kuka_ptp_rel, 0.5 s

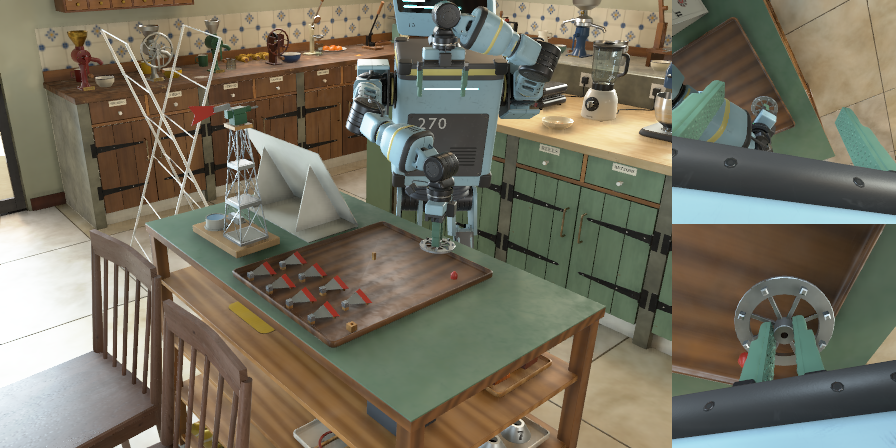R joints 101 9 -107 56 -81 74 -24, 589 -84 950, 2 1 -100, -94 35 -2, 19. L joints 125 -2 -69 77 -70 113 -92, 361 -64 1306, 0 0 -100, 0 100 0, 110. Torso joints 500. Base. Camera 2199 -320 1692, -92 -2 -40, -2 100 -1

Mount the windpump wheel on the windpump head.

R: PTP_REL {A1 12.05, A2 14.84, A3 5.86, A4 20.02, A5 -3.23, A6 -3.76, A7 0.14}
R: GRIP(0.0)
L: PTP_REL {A1 -0.02, A2 0.09, A3 0.01, A4 0.07, A5 0.01, A6 -0.01, A7 -0.02}
